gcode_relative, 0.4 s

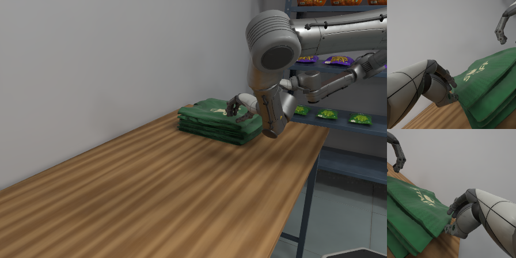R 635 -181 114, 58 23 -78, 73 29 62, 26, tips 15 30 134, 25 72 135, 6 72 135, -11 73 131. L 632 99 114, 59 -23 -78, -73 28 -63, 15, tips 16 -35 135, 25 -66 135, 7 -66 135, -11 -67 131. Base. Camera 215 1099 475, 48 -80 -36, -86 -52 0

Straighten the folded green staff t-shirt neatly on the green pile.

T1 G91 G1 X4.6 Y-0.6 Z-21.5 A0.2 B-1.0 C0.5 S36.9
T1 M100 (thumb) -1.0 -6.0 0.0
T1 M100 (index) 0.0 5.3 0.0
T1 M100 (middle) 0.0 5.3 0.0
T1 M100 (ring) 0.0 5.3 0.0
T2 G91 G1 X4.8 Y0.3 Z-21.8 A-0.4 B-0.8 C-0.5 S24.6
T2 M100 (thumb) -1.1 6.3 0.0
T2 M100 (index) 0.0 -6.4 0.0
T2 M100 (middle) 0.0 -5.2 0.0
T2 M100 (ring) 0.0 -5.7 0.0
